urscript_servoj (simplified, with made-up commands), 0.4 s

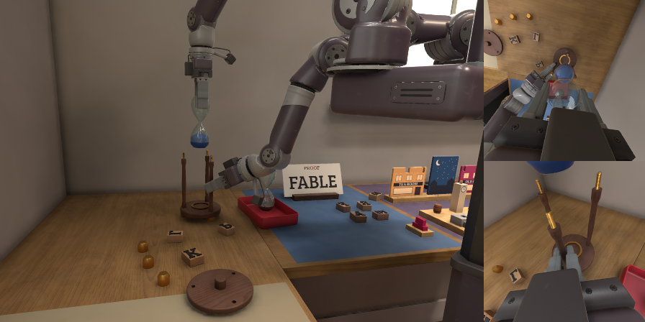R joints -56 88 14 59 40 -44 -14, 475 249 106, 79 36 -50, 41 -91 0, 12. L joints 8 44 1 88 0 46 59, 525 255 341, 0 0 -100, 92 -39 0, 55. Torso joints 902. Base. Camera -255 704 365, 77 -60 -21, -61 -79 3
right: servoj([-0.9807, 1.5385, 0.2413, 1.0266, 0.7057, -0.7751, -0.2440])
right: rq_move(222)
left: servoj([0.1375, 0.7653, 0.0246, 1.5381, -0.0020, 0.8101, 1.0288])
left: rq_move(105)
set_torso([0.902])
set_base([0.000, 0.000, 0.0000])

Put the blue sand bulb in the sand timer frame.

right: servoj([-0.9777, 1.5444, 0.2382, 1.0199, 0.7031, -0.7685, -0.2442])
right: rq_move(255)
left: servoj([0.1359, 0.7794, 0.0349, 1.5373, -0.0016, 0.7856, 1.0290])
left: rq_move(112)
